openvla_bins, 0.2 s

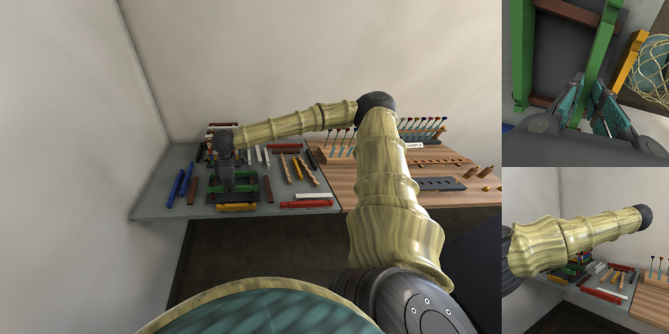R -94 85 732, 0 75 67, 5 67 -74, 16. Base. Head -26 41. Camera 621, 0 -75 -66

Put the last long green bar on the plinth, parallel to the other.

129 133 131 128 128 128 20 128 128 128 128 128
